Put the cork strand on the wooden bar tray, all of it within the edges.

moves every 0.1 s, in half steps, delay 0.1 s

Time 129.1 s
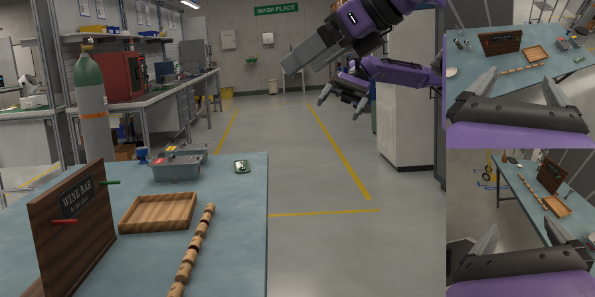C512 R574547552443544431419459542094e684542612 L529509428427552545554503584094e620527356

hold
B504500504
B513500515
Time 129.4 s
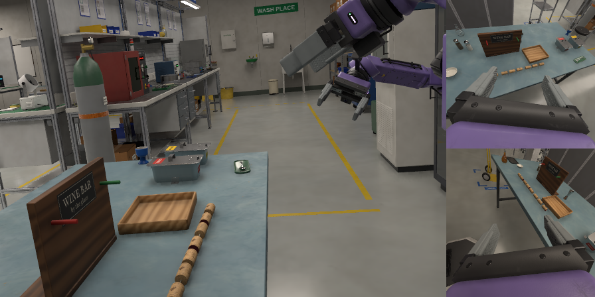C512 R574547552443544431419459542094e684542612 L529509428427552545554503584094e620527356

B525501532
L491504498 B538502548
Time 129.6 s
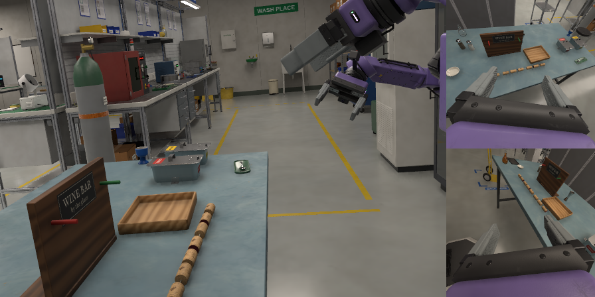C512 R570547551444543429418459540094e680542613 L528509425426552543552504585094e620527356

R490504496 B548503559
R491502495 B556503567
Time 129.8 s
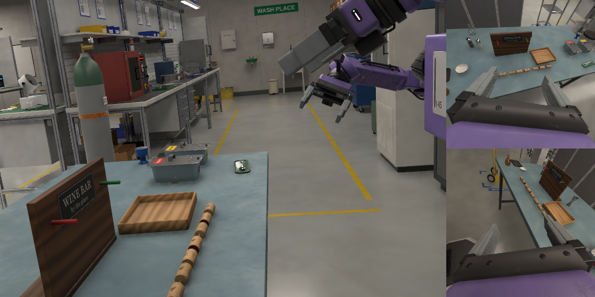C512 R557547545450543425415459533094e665542615 L525509416423552537545504589094e622527355

L498502496 B561504573
B563504576
